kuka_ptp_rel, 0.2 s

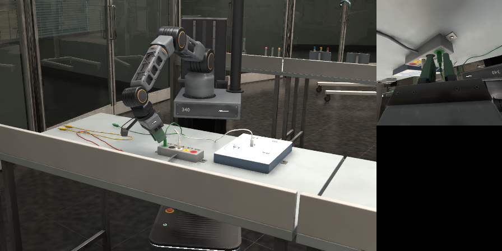R joints 18 60 67 17 78 -152, 554 -102 74, -30 40 -87, -80 -60 0, 19. Torso joints 544. Base. Camera 2110 188 598, -95 -11 -29, -12 99 1

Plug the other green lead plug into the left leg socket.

PTP_REL {A1 1.22, A2 -2.64, A3 -0.36, A4 -1.03, A5 0.90, A6 1.25}
